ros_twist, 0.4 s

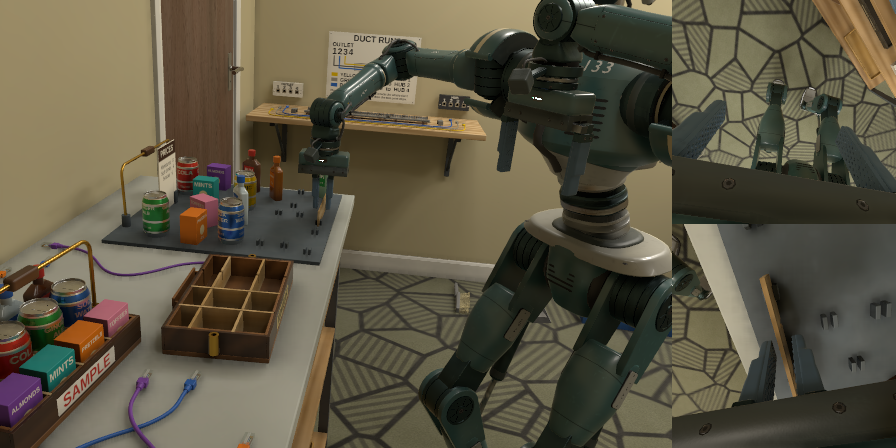R 332 -437 863, 0 0 -100, 81 -59 0, 18. L 321 145 1092, 0 0 -100, 0 -100 0, 110. Base. Camera 984 702 1304, -49 -80 -35, -86 50 6

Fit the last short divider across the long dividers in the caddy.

right_twist: {linear: {x: -0.001, y: -0.001, z: -0.006}, angular: {x: 0.00, y: 0.00, z: 0.00}}
right_gripper: {position: 0.000}
left_twist: {linear: {x: 0.000, y: 0.000, z: 0.000}, angular: {x: 0.00, y: 0.00, z: 0.00}}
left_gripper: {position: 0.110}
cmd_vel: {linear: {x: 0.000, y: 0.000}, angular: {z: 0.000}}
